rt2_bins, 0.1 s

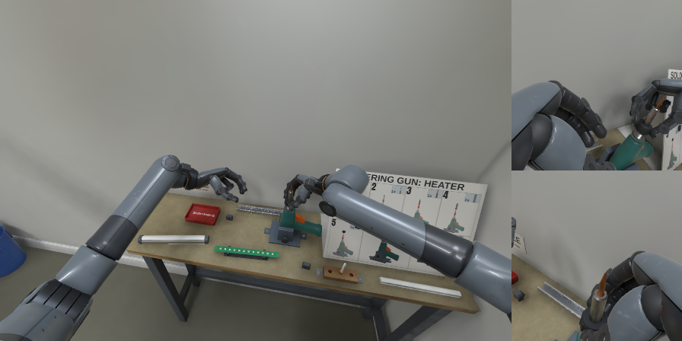R 647 -2 178, -12 45 -89, 96 27 0, 23, tips 17 28 123, 25 68 124, 6 67 124, -13 42 57. L 618 159 209, -23 -81 -54, -96 28 -1, 27, tips 17 -25 123, 25 -68 125, 6 -68 124, -13 -41 67. Base. Camera 134 15 709, 76 14 -63, 18 -98 0

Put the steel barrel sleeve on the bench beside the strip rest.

0 127 128 132 126 128 129 235 128 128 128 128 128 128 128 128 128 128 128 128 128 128 128 128 128 128 183 128 128 128 128 128 128 128 128 128 128 128 128 128 128 128
